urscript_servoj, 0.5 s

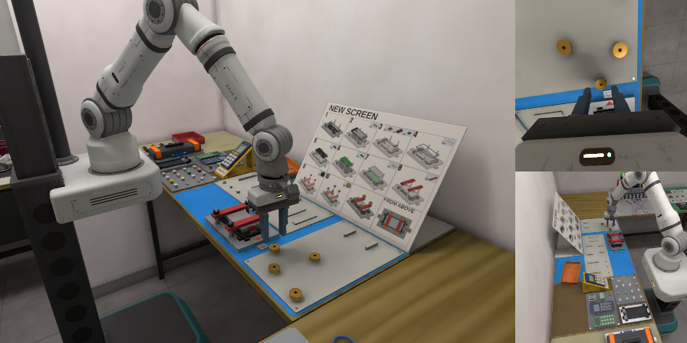R joints 64 44 99 0 37 -150, 305 -503 875, 0 0 -100, -100 7 0, 37. Torso joints 543. Base. Camera -90 -1068 1305, 49 79 -37, 84 -54 -3
servoj([1.1182, 0.7757, 1.7228, 0.0022, 0.6427, -2.6204])
rq_move(168)
set_torso([0.543])
set_base([0.000, 0.000, 0.0000])

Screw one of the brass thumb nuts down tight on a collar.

servoj([1.1207, 0.7871, 1.7173, 0.0026, 0.6374, -2.6232])
set_base([0.000, 0.000, 0.0002])
